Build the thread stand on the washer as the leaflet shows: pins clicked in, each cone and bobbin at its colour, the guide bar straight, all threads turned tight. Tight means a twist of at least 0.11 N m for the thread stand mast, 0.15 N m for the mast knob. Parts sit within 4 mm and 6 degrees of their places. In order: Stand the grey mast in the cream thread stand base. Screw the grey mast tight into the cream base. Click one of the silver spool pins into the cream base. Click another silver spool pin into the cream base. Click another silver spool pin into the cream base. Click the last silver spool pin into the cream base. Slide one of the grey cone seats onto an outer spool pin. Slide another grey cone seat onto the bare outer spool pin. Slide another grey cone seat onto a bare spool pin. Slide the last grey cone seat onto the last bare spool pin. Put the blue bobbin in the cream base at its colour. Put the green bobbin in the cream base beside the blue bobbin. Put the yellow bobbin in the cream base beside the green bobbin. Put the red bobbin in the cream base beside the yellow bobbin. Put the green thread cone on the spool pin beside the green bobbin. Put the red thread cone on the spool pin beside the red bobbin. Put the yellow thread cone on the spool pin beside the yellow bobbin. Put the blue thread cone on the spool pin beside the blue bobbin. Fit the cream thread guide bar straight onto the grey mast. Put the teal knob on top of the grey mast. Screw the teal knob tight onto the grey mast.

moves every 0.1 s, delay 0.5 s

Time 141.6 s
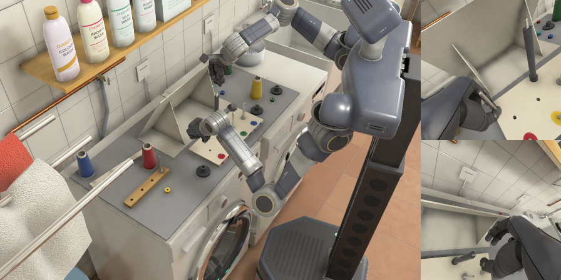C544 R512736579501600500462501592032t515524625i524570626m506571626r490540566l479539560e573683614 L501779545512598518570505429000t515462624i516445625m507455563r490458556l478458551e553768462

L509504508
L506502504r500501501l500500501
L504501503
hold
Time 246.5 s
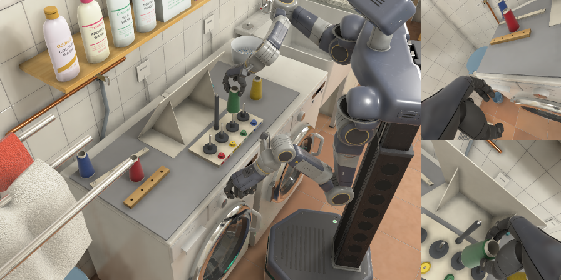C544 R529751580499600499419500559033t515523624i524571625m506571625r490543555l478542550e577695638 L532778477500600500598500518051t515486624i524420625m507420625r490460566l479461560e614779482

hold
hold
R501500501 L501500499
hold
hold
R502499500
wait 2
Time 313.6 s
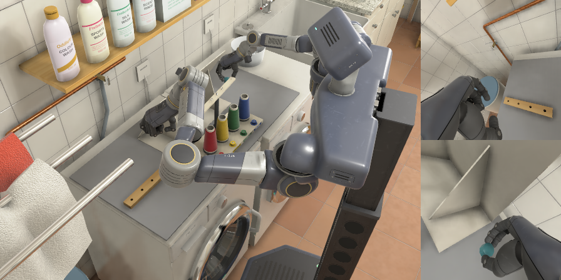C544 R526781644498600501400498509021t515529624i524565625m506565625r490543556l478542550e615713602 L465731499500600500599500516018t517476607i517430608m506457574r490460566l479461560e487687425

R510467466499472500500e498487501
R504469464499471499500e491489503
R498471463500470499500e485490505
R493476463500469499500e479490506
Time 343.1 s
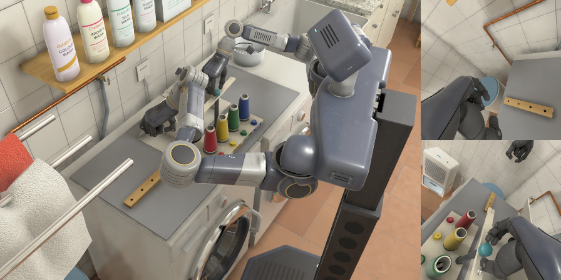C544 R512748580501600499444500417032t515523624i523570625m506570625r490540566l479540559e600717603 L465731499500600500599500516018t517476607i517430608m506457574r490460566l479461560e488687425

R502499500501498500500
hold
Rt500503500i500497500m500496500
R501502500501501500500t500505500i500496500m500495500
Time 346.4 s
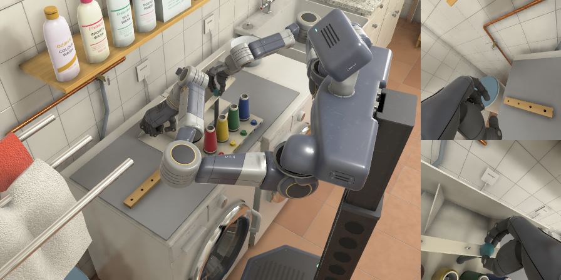C544 R512750580500600499447501585021t514529624i524565625m506565625r490543556l478542551e591694603 L465731499500600500599500516018t517476607i517430608m506457574r490460566l479461560e488687426

hold
Rt502508498i499498499m500497499
R500499500500499500500t500501500i500499500m500499500
R500499500500498500500t499499500i500501500m500501500
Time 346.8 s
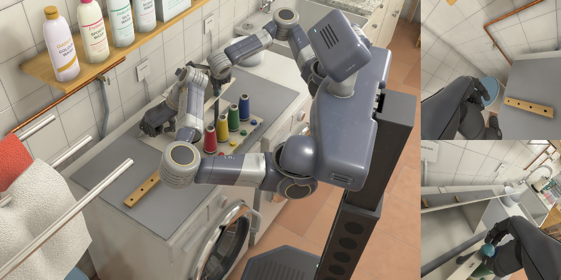C544 R511750580500600500510500599021t513529624i524565625m506565625r490543556l478542551e572688596 L464731499500600500599500516018t517476607i517430608m506457574r490460566l479461560e488687426

Rt500498500i500503500m500503500
R501499499499490499500t500497500i500504500m500504500
R502498499499468499500e527509512
R503497499499450500500m500502500e547519518
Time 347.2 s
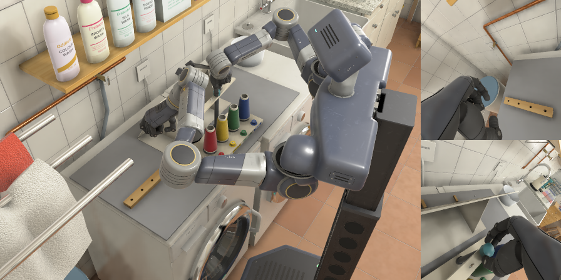C544 R512749580500600500511500599021t514529624i524565625m506565625r490543556l478542551e572688596 L465731499500600500599500516018t517476607i517430608m506457574r490460566l479461560e488687425

R503497499499444501500t501499500r500497503l500499501
R503498499500445501500t502499500i500501500m500501500r500498506l501498505
R502499499500449501500r500499505l501499504
R501500499499453501500r500500503l501499506
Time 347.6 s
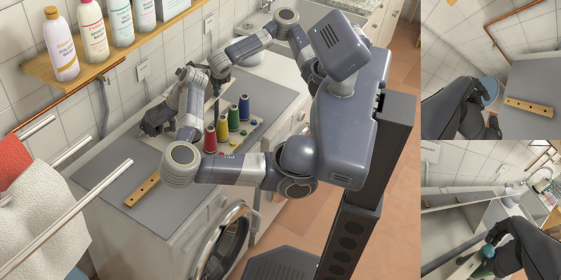C544 R511749580501600500503500600027t513525624i524568625m506568625r490543556l478542551e574688597 L465731499500600500599500516018t517476607i517430608m506457574r490460566l479461560e488687425

R500500499499456501500r500500502e533517499 Le500500501
R500499500499458501500r500500502l501499503
R501499500499459501500r500500502l500500502
R501499500499459501500r500500502l500500501
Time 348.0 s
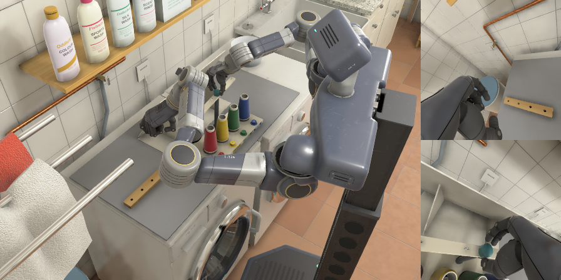C544 R512749580501600500431501572031t514524624i524569625m506570625r490540559l478541553e597695604 L465731499500600500599500516018t517476607i517430608m506457574r490460566l479461560e488687425

R501499500500459500500r500500502
R500500499500456500500e476529500
R500500499500451500500
R500500499500447500500r500500501
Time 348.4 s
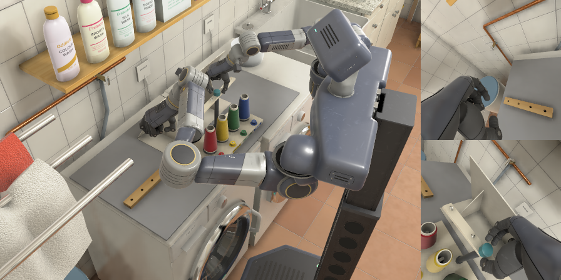C544 R512749580501600500401501511032t515523624i524570625m506570625r490540563l479539558e612703603 L465731499500600500599500516018t517476607i517430608m506457574r490460566l479461560e488687425

R500499499500444501500e451492499
R500499499500443501500
R500499499500443500500e445480491
R500499498500450500500e453469490
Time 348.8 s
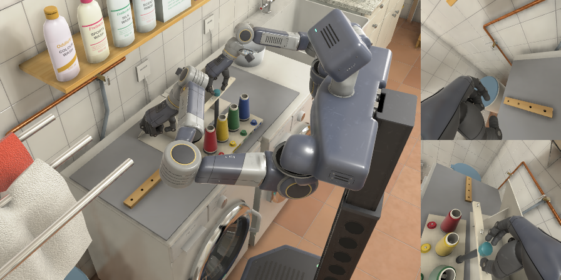C544 R512748580501600500414501450032t515523624i524570625m506570625r490540565l478539559e608714603 L465731499500600500599500516018t517476607i517430608m506457574r490460566l479461560e488687425

R501498499501472500500
hold
R502499500
hold
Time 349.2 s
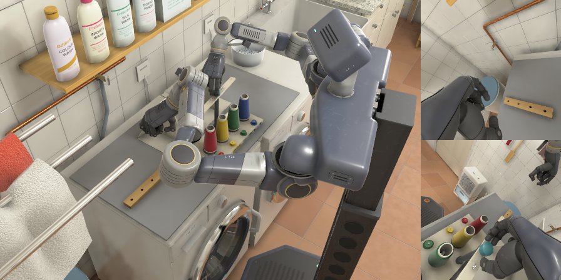C544 R512749581500600499480499402032t515523624i524570625m506570625r490540566l478539559e588714602 L465731499500600500599500516018t517476607i517430608m506457574r490460566l479461560e488687425

hold
R500502498500502500500t500502500m500498500
R500504498500503500500t500505500i500491500m500495500
R500503499
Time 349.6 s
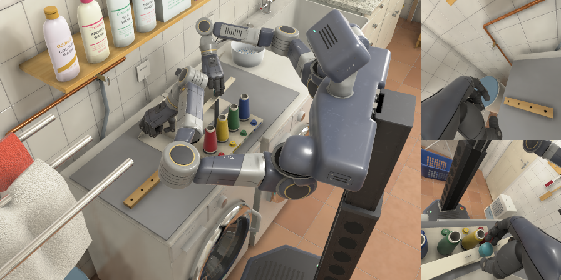C544 R512748580500600499526499404032t515523624i524570625m506570625r490540566l478539559e576706600 L464731499500600500599500516018t517476607i517430608m506457574r490460566l479461560e488687425

Rt500505500i500496500m500495500
Rt500504500i499502500m500495500
R501500500t500503499i499496499m500499499
Rt501507498i499493498m500497498r500500498l501500498
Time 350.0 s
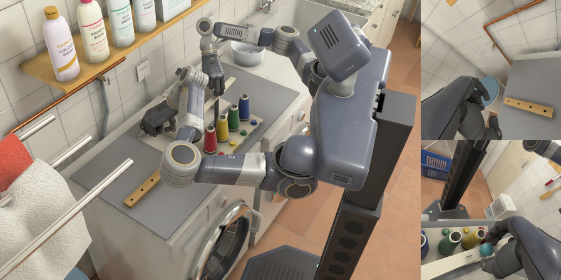C544 R512749580500600499525499403031t515524624i524570625m506570625r490540566l478539559e576707600 L465731499500600500599500516018t517476607i517430608m506457574r490460566l479461560e488687425

R501500499501504500500t501508497i499492498m500496497r500500497
R501500499501524500500t501508498m500495498r500500497l501500497e521502506
R502500500500546500500m500496499r500500497e543504511
R502499500500555500500t501509498r500500497l500500498
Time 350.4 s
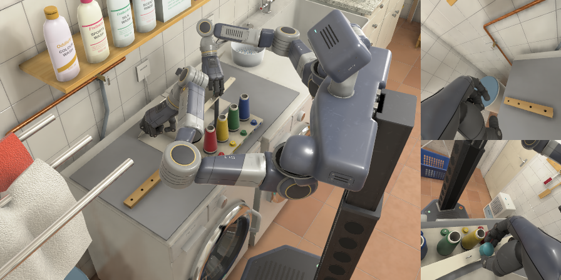C544 R511750580500600499523499403023t515528625i524567626m506565626r490540566l478539559e576707600 L465731499500600500599500516018t517476607i517430608m506457574r490460566l479461560e488687425

R502499499500557500500t501510498i499493499m500496499r500500497l500500498e553501506
R501499499500556501500t502511497i499492498m500494498r500500497l500500498
R501499499500553501500r500501497l500501498e542483499
R501499498500547501500r500501497l500501498e532469497
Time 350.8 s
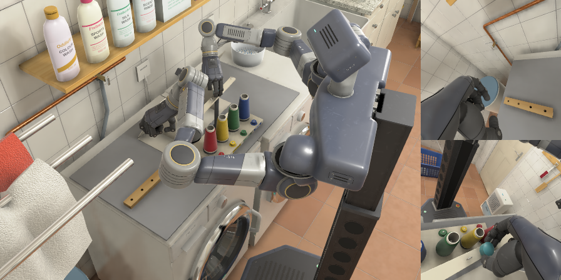C544 R511750580501600500508500400021t515529624i524565625m506565625r490540564l479539557e580708601 L464731499500600500599500516018t517476607i517430608m506457574r490460566l479461560e488687425

R501499498500542501500m500495498l500501498
R500499498500539500500e508462495
R500499498500537500500t503512497r500501499l500501499e499473496
R501499497500536500500t503510498i499494499m500496499l500501499e492497500
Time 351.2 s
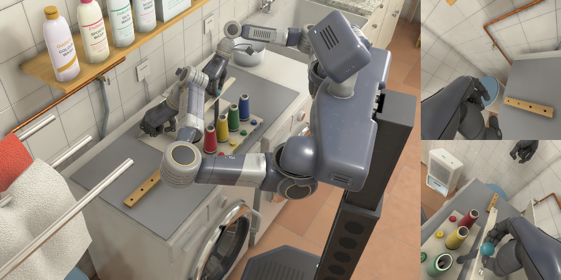C544 R512750580501600500431501428021t514529624i524565626m506565625r490540560l479540554e603708604 L465731499500600500599500516018t517476607i517430608m506457574r490460566l479461560e488688425

R500499498500536500500t503511497i499493498r500501499e486516505
R500499498500539500500t503512497m500495498r500501499e475521506
R500499498501544500500i498493498r500502499
R499499498501548500500
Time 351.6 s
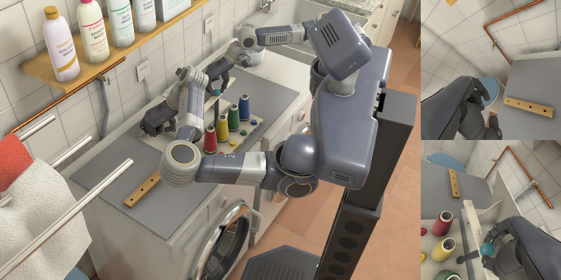C544 R512750580501600500401501486020t514529624i524564625m506564625r490541557l478541552e613693602 L465731499500600500599500516018t517476607i517430608m506457574r490460566l479461560e488687425

R499499498501552499500
R499499498500556499500e437490489
R499499498501557499500e438479481
R499499498501550499500e450476479
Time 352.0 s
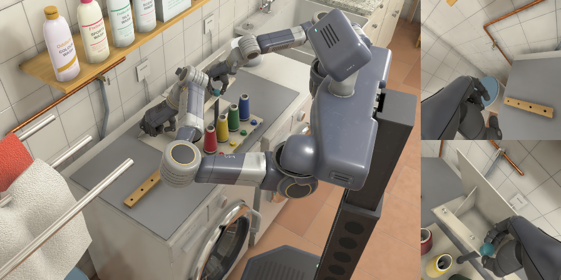C544 R512750580501600499409501541021t514529624i525564625m506564625r490542556l478542551e607696604 L465731499500600500599500516018t517476607i517430608m506457574r490460566l479461560e488687425

R499498498501529499500
R500498499t505513497
hold
hold
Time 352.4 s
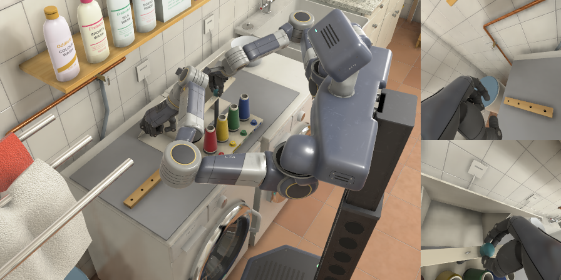C544 R512750580500600499465501594021t514528624i524564625m506564625r490543556l478542551e584693601 L465731499500600500599500516018t517476607i517430608m506457574r490460566l479461560e488687426

R501499499500500500500
hold
hold
R500499499
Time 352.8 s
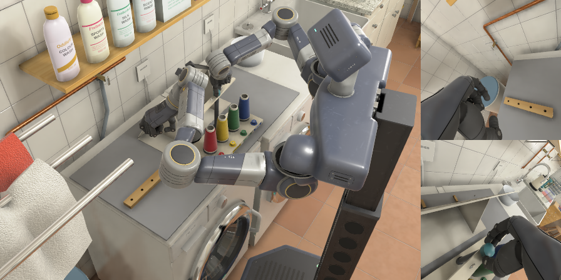C544 R512750580500600500511500599021t513529624i524564625m506565625r490543556l478542551e572687596 L465731499500600500599500516018t517476607i517430608m506457574r490460566l479461560e488687425

Rt504510498i499495499m499496499
R500499499500499499500t501503500i500498500m500499500
R499499499499497499500t500499500i500501500m500501500
Rt500498500i500502500m501502500
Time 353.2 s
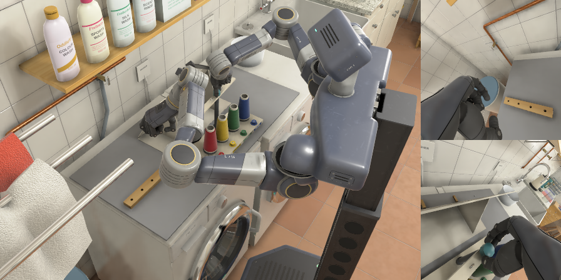C544 R512750580500600500511500599021t514528624i524564625m506564625r490543556l478542551e572687596 L465731499500600500599500516018t517476607i517430608m506457574r490460566l479461560e488687425

R500499498500495500500t500497500i500503500m500503500
R501498498500476500500t501497500i500504500m500504500e518509509
R503496498499454500500e543517518
R504497499499445500500i500503500r500499501l500500501e557521519
R504498500500444501500r500498504l501498503e561519513
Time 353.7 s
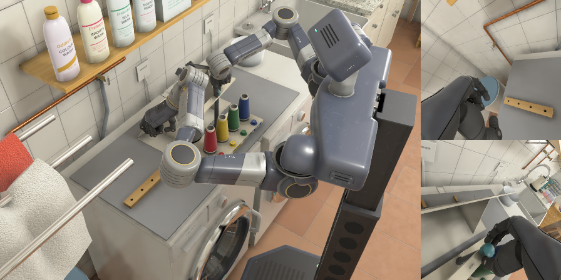C544 R511750580500600500509500600023t513527625i524565626m506565625r490543556l478542551e572687596 L465731499500600500599500516018t517476607i517430608m506457574r490460566l479461560e488687425

R502499500500448501500t501500500r500499503l500499503e557516507
R501500499500452500500r500498506l501498505
R500500498499455500500r500499504l500500503e536511499
R501499499499459501500r500500504l500500503e526496496
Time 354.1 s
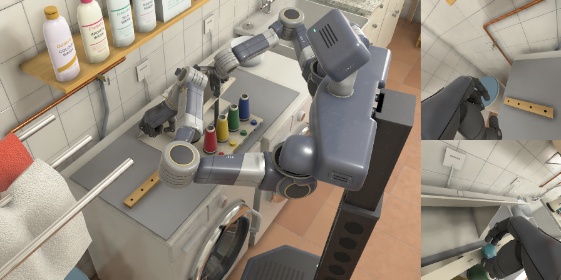C544 R511749579501600499473501596030t514524625i524569626m506570625r490543556l478542551e581690600 L464731499500600500599500516018t517476607i517430608m506457574r490460566l479461560e488687425

R501499500499462501500r500500502l500500502e517500498
R501499500499462501500r500500502
R501499500499461501500r500500502
R501500500499459500500l501500501e485527502
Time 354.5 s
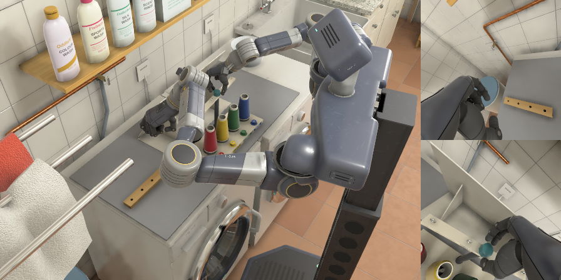C544 R512749580501600500412501547032t515523624i524571626m506570625r490541560l478540555e605697604 L465731499500600500599500516018t517476607i517430608m506457574r490460566l479461560e488687425

R500500500500455500500r500499501
R500500499500450500500
R500500499500446500500l500499501e453509500
R500499499500443501500
